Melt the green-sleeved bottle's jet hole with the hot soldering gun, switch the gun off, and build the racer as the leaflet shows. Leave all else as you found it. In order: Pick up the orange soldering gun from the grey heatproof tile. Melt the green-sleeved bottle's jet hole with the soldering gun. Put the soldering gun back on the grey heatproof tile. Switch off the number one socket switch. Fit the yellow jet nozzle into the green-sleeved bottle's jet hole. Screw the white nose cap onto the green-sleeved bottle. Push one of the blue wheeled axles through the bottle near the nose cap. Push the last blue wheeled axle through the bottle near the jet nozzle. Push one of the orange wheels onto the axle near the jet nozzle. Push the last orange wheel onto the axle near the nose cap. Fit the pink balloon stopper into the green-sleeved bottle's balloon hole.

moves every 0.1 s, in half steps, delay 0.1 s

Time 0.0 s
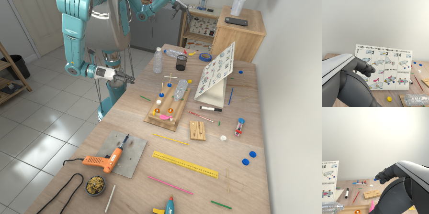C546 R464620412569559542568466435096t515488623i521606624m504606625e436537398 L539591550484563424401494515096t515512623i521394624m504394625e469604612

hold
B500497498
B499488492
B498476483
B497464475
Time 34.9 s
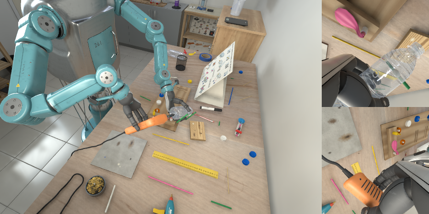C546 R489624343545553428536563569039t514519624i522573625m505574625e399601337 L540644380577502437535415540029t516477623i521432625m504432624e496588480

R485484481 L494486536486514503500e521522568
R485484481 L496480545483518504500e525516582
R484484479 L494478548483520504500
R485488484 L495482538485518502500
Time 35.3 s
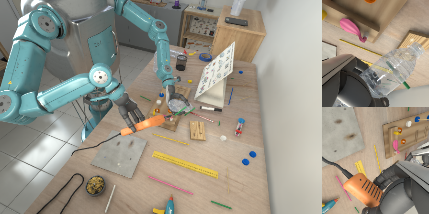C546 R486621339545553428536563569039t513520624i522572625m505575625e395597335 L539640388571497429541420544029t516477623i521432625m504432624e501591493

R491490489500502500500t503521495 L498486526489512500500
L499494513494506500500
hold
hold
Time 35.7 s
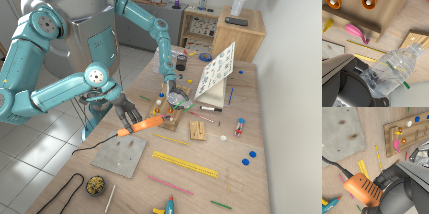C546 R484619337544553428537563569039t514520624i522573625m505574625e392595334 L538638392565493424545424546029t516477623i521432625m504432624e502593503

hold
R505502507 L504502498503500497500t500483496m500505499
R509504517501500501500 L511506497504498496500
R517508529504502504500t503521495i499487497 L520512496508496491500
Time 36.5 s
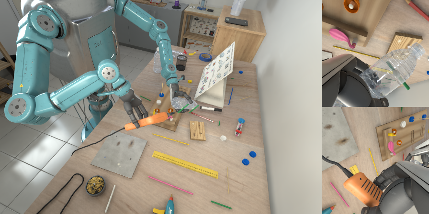C546 R489622345541557429537561570039t514519624i521573625m505574625e402601337 L544641391567492426537417542029t515477623i521432625m504432625e501593498

R526514546506504503500 L529516495511492485500
R518510536506504503500t503521495 L522514496508494488500
R512506525 L515510498507496493500
R508502512
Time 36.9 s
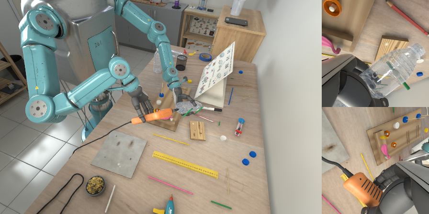C546 R494625355536562430537559572039t515519624i521573625m505574625e412606343 L550645390569491429526411536029t515477623i521432625m504432625e499593492

hold
L500500500
hold
hold
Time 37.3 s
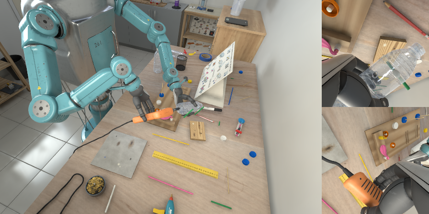C546 R495625356536562431538559572039t515519624i521573625m505574625e413606344 L551645390570491429525410536029t515477623i521432625m504432625e499593490

R500502500500500500500
R503504503
R506506503
R507506504
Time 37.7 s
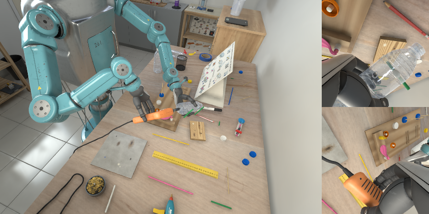C546 R495626356536562430537559572039t515519624i521573625m505574625e413607344 L551645390570491429525410536029t515477623i521432625m504432625e499593490

R506504505
R506502505
R506502505
Rt504521495
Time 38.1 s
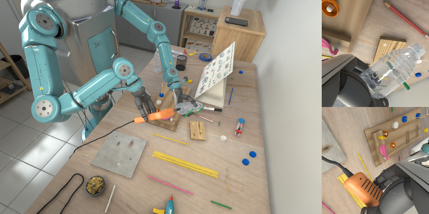C546 R497627357536562430537559572039t515519624i521573625m505574625e414607345 L551645390570491429525410536029t515477623i521432625m504432625e499593490

hold
R501498501
hold
hold
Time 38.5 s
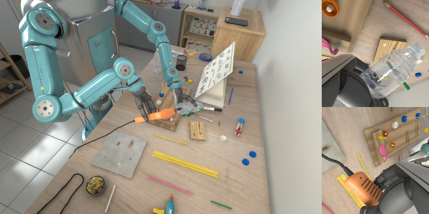C546 R497627358536562431537559572039t517519624i521573625m505574625e415607345 L551645390570491429525410536029t515477623i521432625m504432625e499593490

R500500500
R499502501t501521495
R496504502
R496504502
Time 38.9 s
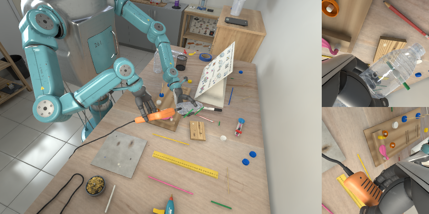C546 R497627358536562431537559572039t517519624i521573625m505574625e415607345 L551645390570491429525410536029t515477623i521432625m504432625e499593490

R496502502
R497502503
R499502501
hold
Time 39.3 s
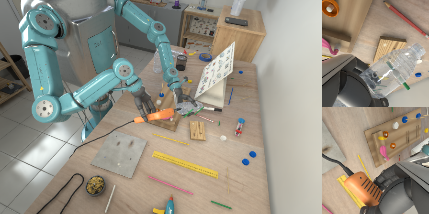C546 R496628358536562430538559572039t517519624i521573625m505574625e414608345 L551645390570491429525410536029t515477623i521432625m504432625e499593490

hold
Rt500521495 Lt502483496m500506498
hold
hold
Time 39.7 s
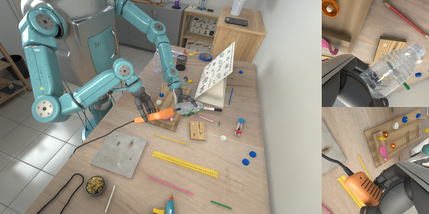C546 R496628358536562431537559572039t517519624i521573625m505574625e414608345 L551645390570491429525410536029t515477623i521432625m504432625e499593490

hold
R500502503
hold
hold
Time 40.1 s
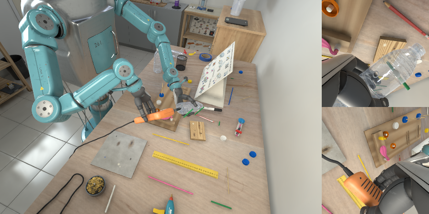C546 R496628358536562430538559572039t516519624i521573625m505574625e414608345 L551645390570491429525410536029t515477623i521432625m504432625e499593490

hold
hold
hold
hold
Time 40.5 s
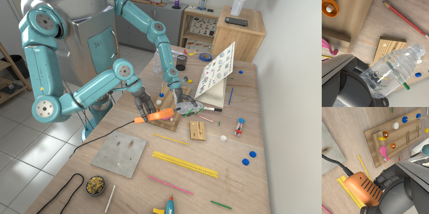C546 R496628358536562431538558572039t516519624i521573625m505574625e414608345 L551645390570491429525410536029t515477623i521432625m504432625e499593490

hold
hold
hold
hold
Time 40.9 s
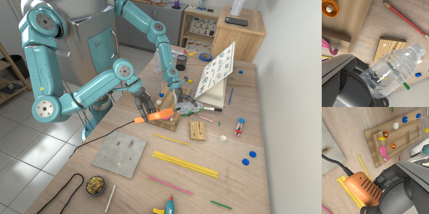C546 R496628358536562431538558572039t516519624i521573625m505574625e414608345 L551645390570491429525410536029t515477623i521432625m504432625e499593490

hold
Rt499521495
hold
hold
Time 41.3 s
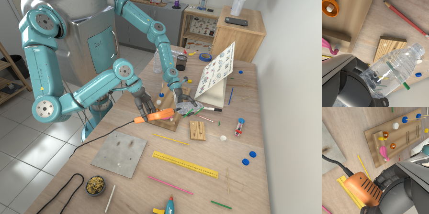C546 R496628358536562431537559572039t516519624i521573625m505574625e414608345 L551645390570491429525410536029t515477623i520432625m504432625e499593490

hold
hold
hold
hold
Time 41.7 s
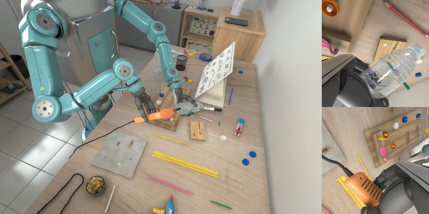C546 R496628358536562431538558572039t515519624i521573625m505574625e414608345 L551645390570491429525410536029t515477623i520432625m504432625e499593490

hold
hold
hold
hold
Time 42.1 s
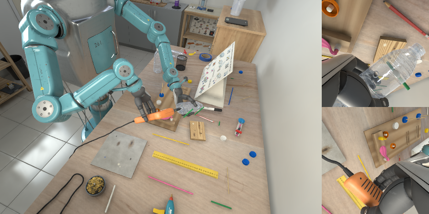C546 R496628358536562431538558572039t515519624i521573625m505574625e414608345 L551645390570491429525410536029t515477623i520432625m504432625e499593490

hold
hold
hold
hold
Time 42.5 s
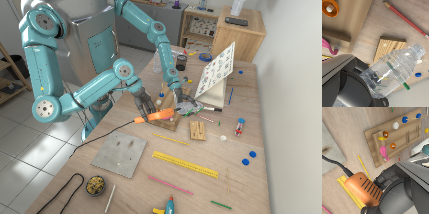C546 R496628358536562431538558572039t515519624i521573625m505574625e414608345 L551645390570491429525410536029t515477623i520432625m504432625e499593490

hold
hold
hold
hold
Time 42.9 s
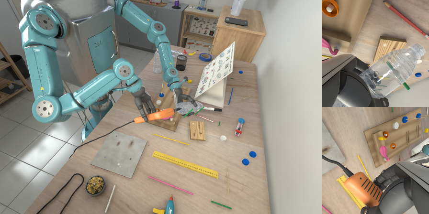C546 R496628358536562431538558572039t515519624i521573625m505574625e414608345 L551645390570491429525410536029t515477623i520432625m504432625e499593490

hold
hold
hold
hold
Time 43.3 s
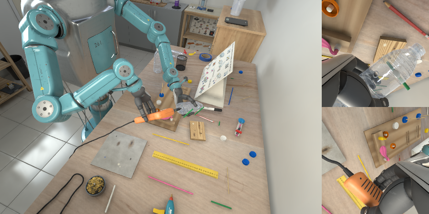C546 R496628358536562431538559572039t515519624i521573625m505574625e414608345 L551645390570491429525410536029t515477623i520432625m504432625e499593490

hold
hold
hold
hold
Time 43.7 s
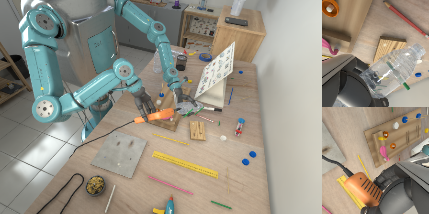C546 R496628358536562431538559572039t515519624i521573625m505574625e414608345 L551645390570491429525410536029t515477623i520432625m504432625e499593490

hold
hold
hold
hold
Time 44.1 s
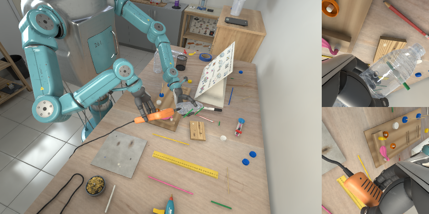C546 R496628358536562431538559572039t515519624i521573625m505574625e414608345 L551645390570491429525410536029t515477623i520432625m504432625e499593490

hold
R497498497
R490494493
R478490485
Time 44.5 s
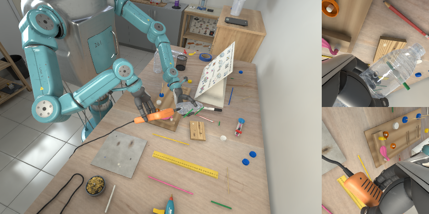C546 R496628358536562431538559572039t515519624i521573625m505574625e414608345 L551645390570491429525410536029t515477623i520432625m504432625e499593490

R468484479t502520496m500491497
R451484471503500503500
R432488467509498505500
R414496470516496506500
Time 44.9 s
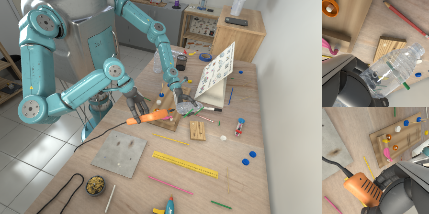C546 R487626353536564432536558573039t515519624i521573625m505574625e407605341 L551645390570491429525410536029t515477623i520432625m504432625e499593490

R406502476520496508500e389442464
R414504481519498509500
R426506483516498509500e411420475
R434506486514498508500e418408479
